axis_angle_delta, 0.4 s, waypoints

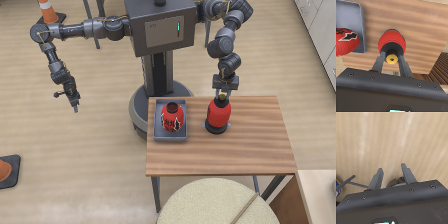R 161 -607 609, 3 -14 -99, -97 -25 0, 50. L 609 145 990, 0 0 -100, 39 92 0, 38. Base. Camera 1347 -316 2032, -56 15 -81, 28 96 -1

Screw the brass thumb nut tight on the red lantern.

right position: 0.0 0.0 0.0; rotation: 0.18 -0.09 0.98 0.2
left position: 0.0 0.1 0.0; rotation: 0.00 0.01 -1.00 1.3; gripper: 0.0
base: 0.0 0.0 0.0
